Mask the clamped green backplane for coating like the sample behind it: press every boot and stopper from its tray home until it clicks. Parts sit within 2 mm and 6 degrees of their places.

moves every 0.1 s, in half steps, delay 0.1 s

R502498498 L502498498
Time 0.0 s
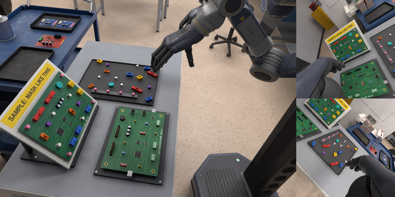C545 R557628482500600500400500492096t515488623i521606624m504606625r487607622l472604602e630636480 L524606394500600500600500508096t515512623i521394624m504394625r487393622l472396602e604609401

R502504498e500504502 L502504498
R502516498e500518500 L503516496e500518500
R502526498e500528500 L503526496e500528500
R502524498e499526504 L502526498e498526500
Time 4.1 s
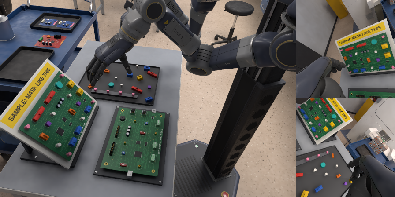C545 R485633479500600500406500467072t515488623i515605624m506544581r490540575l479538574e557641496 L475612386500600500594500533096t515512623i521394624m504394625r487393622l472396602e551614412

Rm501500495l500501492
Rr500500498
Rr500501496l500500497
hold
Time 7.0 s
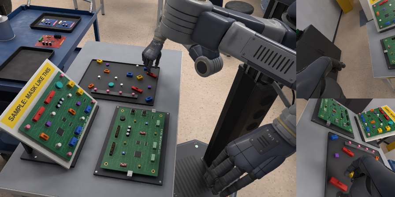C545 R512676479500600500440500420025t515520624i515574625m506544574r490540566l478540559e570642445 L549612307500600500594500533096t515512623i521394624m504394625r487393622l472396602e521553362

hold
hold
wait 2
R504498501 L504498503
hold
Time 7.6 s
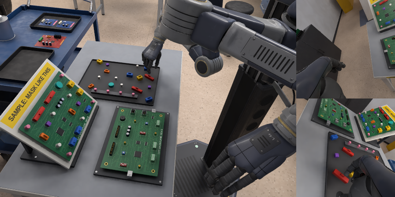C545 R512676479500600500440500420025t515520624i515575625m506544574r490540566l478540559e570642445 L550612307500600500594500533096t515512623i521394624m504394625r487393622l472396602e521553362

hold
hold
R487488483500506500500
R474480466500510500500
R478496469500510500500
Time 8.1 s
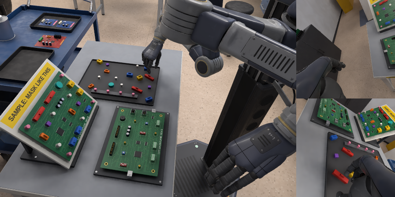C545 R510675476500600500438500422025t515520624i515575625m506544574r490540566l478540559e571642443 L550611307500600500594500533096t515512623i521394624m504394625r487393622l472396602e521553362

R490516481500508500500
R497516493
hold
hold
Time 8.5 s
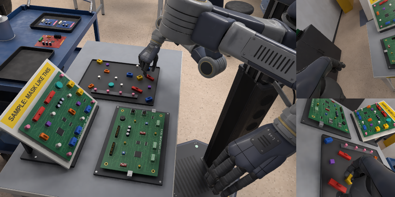C545 R508677472500600500434500425025t515520624i515575625m506544574r490540566l478540559e573641442 L550612307500600500594500533096t515512623i521394624m504394625r487393622l472396602e521553362

hold
hold
Re510502510
Re518504520
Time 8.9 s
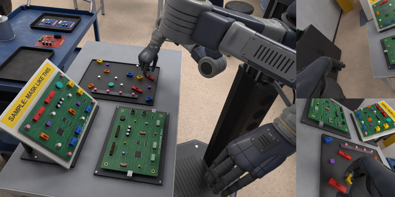C545 R508677472500600500434500425025t515520624i515575625m506544574r490540566l478540559e573641442 L550611307500600500594500533096t515512623i521394624m504394625r487393622l472396602e521553362

Re522504523
Re522502523
Re522502523
Re520502523
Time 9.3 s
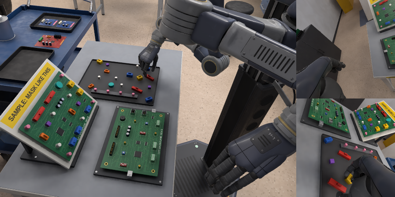C545 R508677473500600500434500425025t515520624i515575625m506544574r490540566l478540559e577641446 L550611307500600500594500533096t515512623i521394624m504394625r487393622l472396602e521553362

Re520500523
Re517500524
Re517500524
Re517500524
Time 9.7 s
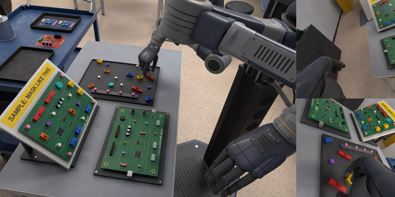C545 R508677473500600500434500425025t515520624i515575625m506544574r490540566l478540559e581641451 L550612307500600500594500533096t515512623i521394624m504394625r487393622l472396602e521553362

Re517498524
Re517498526
Re519498526
R502502500t500504500i500497500e517496526
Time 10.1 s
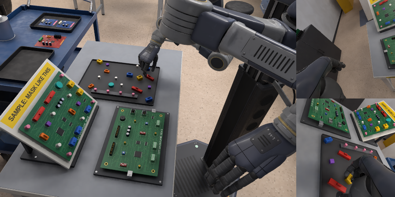C545 R508677473500600500434500425025t515520624i515575625m506544574r490540566l478540559e586641458 L550611307500600500594500533096t515512623i521394624m504394625r487393622l472396602e521553362

R500518500500502500500t500511500i500489500e515496515
R500534500i500489500
R502532500t500510500i500489500
R502520500t500509500i500493500
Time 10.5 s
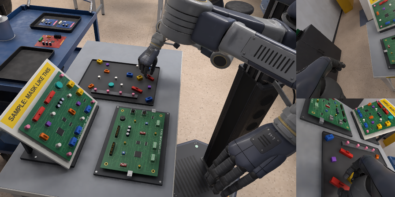C545 R508682473501600500434500425008t515530624i515563625m506544574r490540566l478540559e589640460 L550611307500600500594500533096t515512623i521394624m504394625r487393622l472396602e521553362

R502508500
R502502500t500502500i501496500
Rt500498500i500498500m500500499r500500499
Ri500499499l501500499
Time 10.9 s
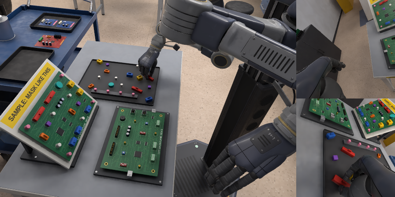C545 R508683472500600500434500425003t515534624i516560626m506544574r490540566l478540559e589640460 L550611307500600500594500533096t515512623i521394624m504394625r487393622l472396602e521553362

Rm500500498
Rt500502500i500498500
Ri500498500r500501499
R502500500500502502500
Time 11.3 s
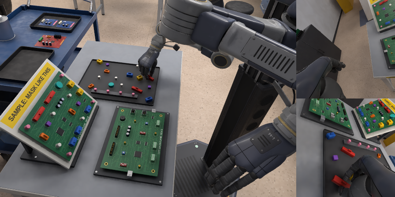C545 R508683472500600500434500425004t515533624i516559626m506544573r490540565l479539558e589640460 L550611307500600500594500533096t515512623i521394624m504394625r487393622l472396602e521553362

hold
hold
hold
R502498500
R502494500
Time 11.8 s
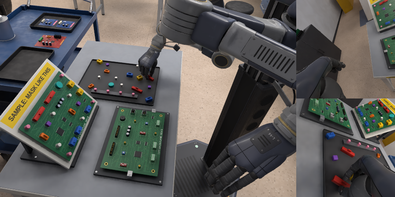C545 R508683472500600500433500426003t515533625i516559626m506544572r490541564l479540558e589640459 L550611307500600500594500533096t515512623i521394624m504394625r487393622l472396602e521553362

R502486500
R500470498
R497458487500506500500
R485456452500516500500
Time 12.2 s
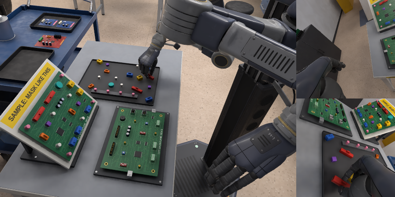C545 R507679472500600500433500426003t515533625i516559626m506544572r490541564l479540558e589640460 L550611307500600500594500533096t515512623i521394624m504394625r487393622l472396602e521553362

R475460415500524500500
R471472394500530500500
R467486385500532500500
R465492382498530502500
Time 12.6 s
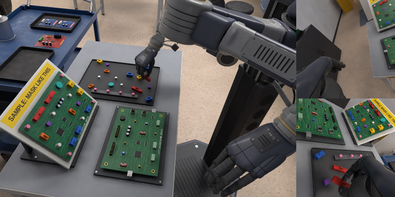C545 R502672453501600501420501440003t515533625i516559626m506544572r490541564l479540558e594638464 L550611307500600500594500533096t515512623i521394624m504394625r487393622l472396602e521553362

R465494384498530502500
R465496384500532500500
R465494382500532502500
R465492382500530502500
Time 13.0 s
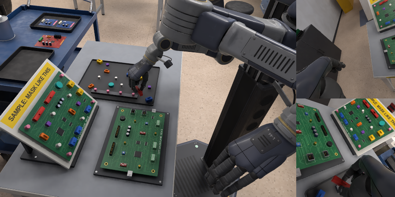C545 R494671431501600500410501457003t515533625i516559626m506544572r490541564l479540558e587641468 L550611307500600500594500533096t515512623i521394624m504394625r487393622l472396602e521553362

R467494385498530502500
R464494386498532500500
R465494384498532500500
R465494384498532500500
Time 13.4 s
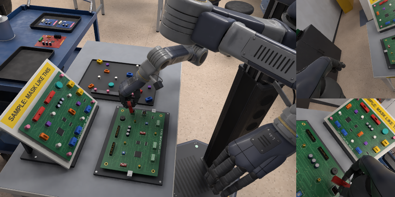C545 R485670402500600501402500482003t515533625i516559626m506544572r490541564l479540558e544645469 L550611307500600500594500533096t515512623i521394624m504394625r487393622l472396602e521553362

R465492382498532502500
R465490382498530502500
R468492387498528500500
R474504407498522500500
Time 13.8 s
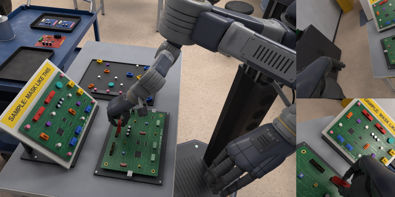C545 R477669376500600501400500505003t515533625i516559626m506544572r490541564l479540558e521633446 L550612307500600500594500533096t515512623i521394624m504394625r487393622l472396602e521553362

R481516433498514500500
R489526465498508500500
R496526489
R500516502
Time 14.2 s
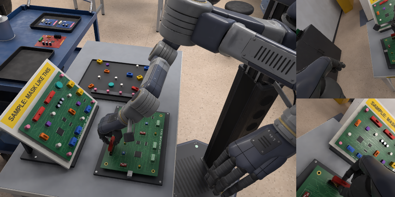C545 R473673363500600501401500515003t515533625i516559626m506544572r490541564l479540558e520627435 L550612307500600500594500533096t515512623i521394624m504394625r487393622l472396602e521553362

R501506504498500502500
hold
hold
R502498502
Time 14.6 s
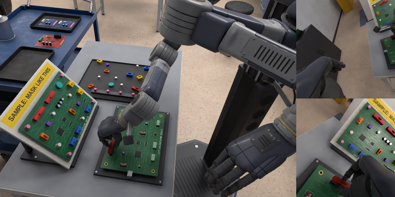C545 R473674363500600500401500515003t515533625i516559626m506544572r490541564l479540558e520627436 L550612307500600500594500533096t515512623i521394624m504394625r487393622l472396602e521553362

hold
hold
R501498504
hold
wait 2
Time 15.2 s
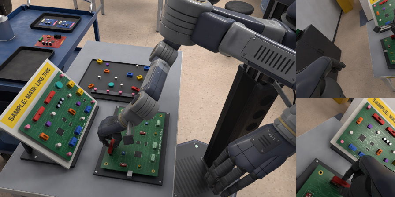C545 R473674363500600500401500515003t515533625i516559626m506544572r490541564l479540558e520627436 L550612307500600500594500533096t515512623i521394624m504394625r487393622l472396602e521553362

R504498503500502500500
R505500503500506500500
R504504503
R502508502
R502510502
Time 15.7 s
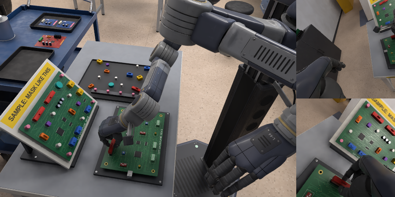C545 R473675363500600500402500518003t515533625i516559626m506544572r490541564l479540558e520627435 L550612307500600500594500533096t515512623i521394624m504394625r487393622l472396602e521553362

R502510502
R502508502
R501506504
hold
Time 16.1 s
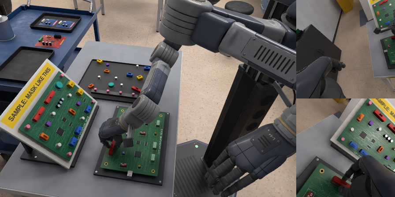C545 R474677363500600500402500518003t515533625i516559626m506544572r490541564l479540558e521627435 L550612307500600500594500533096t515512623i521394624m504394625r487393622l472396602e521553362

hold
hold
R502500502t500501500i500499500
R502502502t500501500i500499500
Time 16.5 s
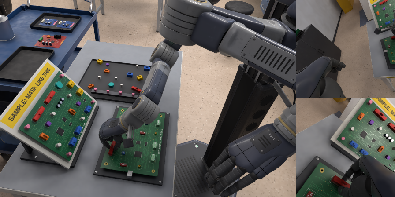C545 R473678363500600500402500518004t515533625i516559626m506544572r490541564l479540558e521628436 L550612307500600500594500533096t515512623i521394624m504394625r487393622l472396602e521553362

R502502502t500499500i500501500
R502498502t500497500i500503500
R502482502t500495500i499505500
R502468502t500492500i499509500
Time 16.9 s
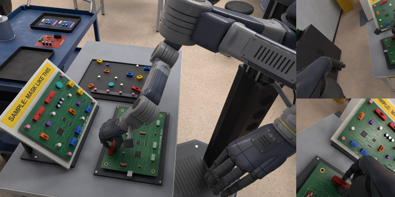C545 R474677363500600500402500518008t515530625i516562626m506544572r490541564l479540558e521628436 L550612307500600500594500533096t515512623i521394624m504394625r487393622l472396602e521553362

R504468503t500492500i499509500m500500501r500500501l500500501
R510478500i500507500
R527490499m500500502
R541498498r500500501
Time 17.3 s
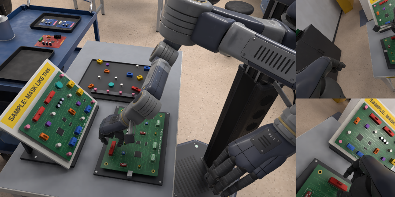C545 R475672363500600500402500518019t514523625i515570626m507544573r490541565l479540559e520627436 L550612307500600500594500533096t515512623i521394624m504394625r487393622l472396602e521553362

R531506498
R512514500
R504524503
R504530503
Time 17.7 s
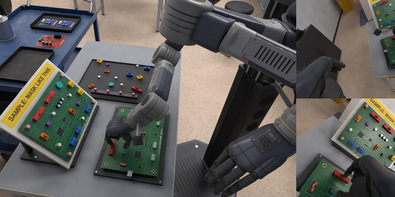C545 R480673362499600500402499518020t514522625i515570625m507544574r490541566l479540559e522629435 L550611307500600500594500533096t515512623i521394624m504394625r487393622l472396602e521553362

R505530503i500501500
R505524505
R503508505
R501488506i501501501
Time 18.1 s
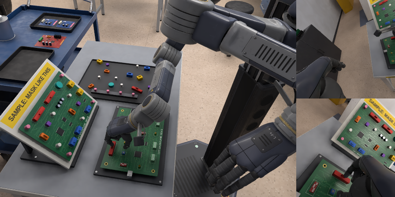C545 R480674362498600500402498518020t514522625i515571625m507544574r490541566l479540559e523629435 L550612307500600500594500533096t515512623i521394624m504394625r487393622l472396602e521553362

R498474518
R494464538500498498500
R488476579500492498500
R476488616500488500500e512544600
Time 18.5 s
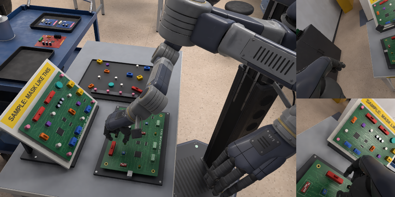C545 R478668371500600500401500515021t514522625i516572626m507544574r490541566l479540559e523632443 L550612307500600500594500533096t515512623i521394624m504394625r487393622l472396602e521553362

R470498633500486500500e528546610
R470500633500486500500
R473502629500488500500
R473502629502488500500
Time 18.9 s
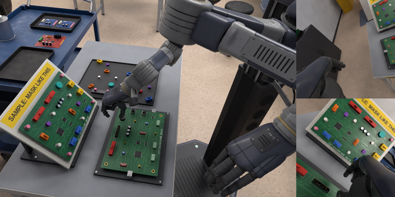C545 R472668400500600499400500505021t514522625i516572626m507544574r490541566l479540559e534642465 L550611307500600500594500533096t515512623i521394624m504394625r487393622l472396602e521553362

R473500629502488500500
R473500631500488500500
R469502630500486500500
R463504627502486500500
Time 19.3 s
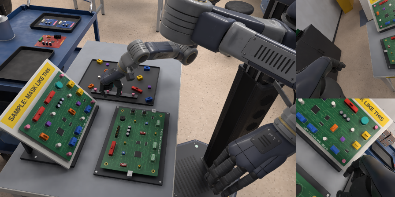C545 R465668428500600499400500495021t514522625i516572626m507544574r490541566l479540559e552646472 L550611307500600500594500533096t515512623i521394624m504394625r487393622l472396602e521553362

R454508623502486500500
R445512619502486500500
R437514616502488500500
R438514612500488500500
